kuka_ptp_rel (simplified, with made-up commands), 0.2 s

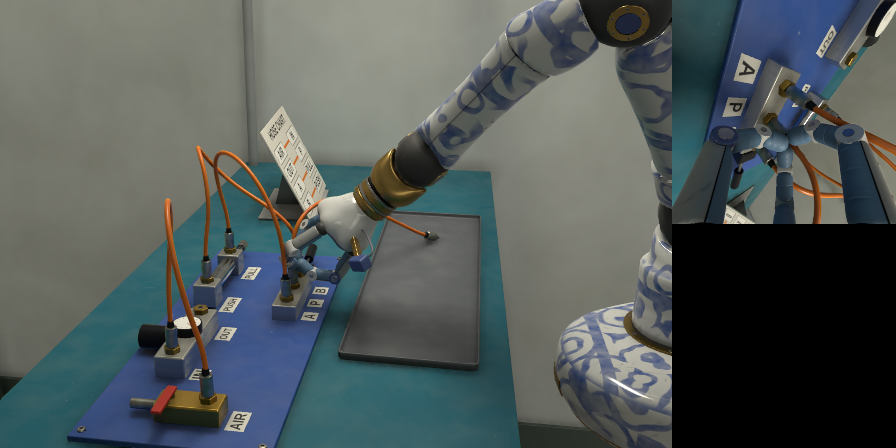R joints 132 -33 123 125 124 24 -107, 607 -9 63, 73 -3 -69, 69 -5 73, 2, tips 0 -4 127, 11 6 131, -9 6 131. Torso joints 435. Base. Camera 385 995 497, 15 -93 -34, -99 -15 0

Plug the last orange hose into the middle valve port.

PTP_REL {A1 -0.19, A2 2.21, A3 -0.09, A4 -0.24, A5 -2.90, A6 -1.70, A7 1.62}
GRIP(0.0)
